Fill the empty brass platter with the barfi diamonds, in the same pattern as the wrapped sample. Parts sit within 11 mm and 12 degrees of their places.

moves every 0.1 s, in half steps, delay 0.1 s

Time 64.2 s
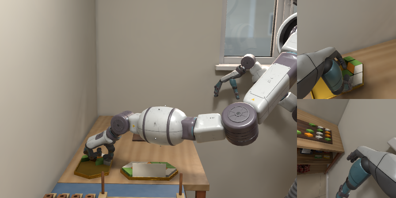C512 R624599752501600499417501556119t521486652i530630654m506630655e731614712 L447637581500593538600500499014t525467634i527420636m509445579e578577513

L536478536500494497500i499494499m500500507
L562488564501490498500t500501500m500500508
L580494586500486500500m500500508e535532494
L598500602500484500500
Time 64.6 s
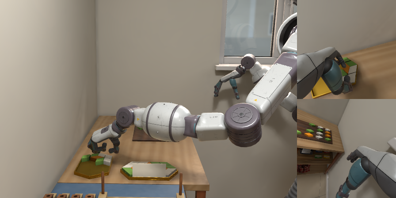C512 R624599752501600499417501556119t521486652i530630654m506630655e731614712 L458633593498593538600500506019t525470633i526414635m509446588e583581511

L604500610500482500500m500499504
L607502613500482500500
L606502614498482499500
L608502615500482497500e533562562
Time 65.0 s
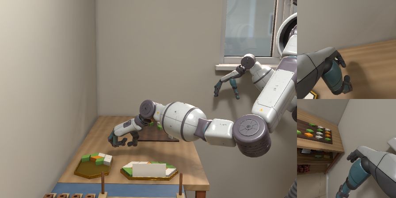C512 R625599752501600499417501556119t521486652i530630654m506630655e731614712 L476633612493592537598500517019t525469633i526414635m509445592e592594518

L608500615500482497500e531560570
L609500614500482500500e534560580
L608500615500482500500e535562591
L608500615498482499500e534558598
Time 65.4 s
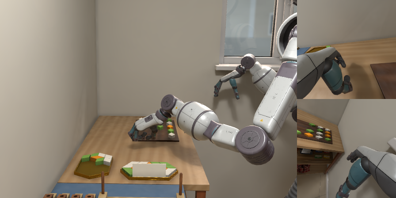C512 R624599752501600500417501556119t521486652i530630654m506630655e731614712 L498633634488592537595500530019t525469633i526414635m509445592e599606533

L608502615498482499500e534552606
L606500614498482499500e536546610
L601504610500484497500e537540608
L585510592498486499500e535532594
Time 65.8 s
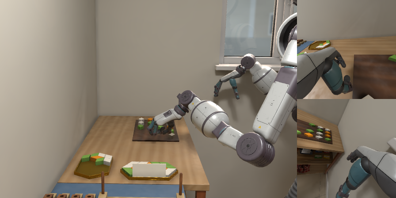C512 R624599752501600500417501556119t521486652i530630654m506630655e731614712 L519633657484592535591500543019t525469633i526414635m509445592e607616553

L567516573498490499500e531522573
L541518545498494499500e521514545
L520510523500496500500e510506523
L508506506
